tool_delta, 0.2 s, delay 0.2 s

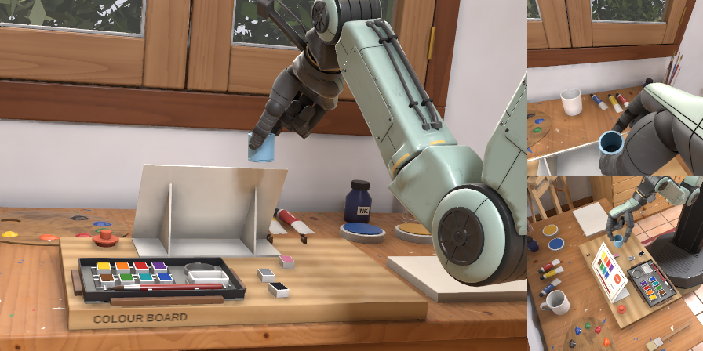R 17 167 1140, -49 86 18, 34 -1 94, 19, tips 20 30 149, 20 83 150, 8 54 76, -14 51 68. Base. Camera 397, 2 20 98, 100 -9 0

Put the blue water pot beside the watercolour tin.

R486435586502497499485t501515496i502484496m500499501r500499501 B500500500
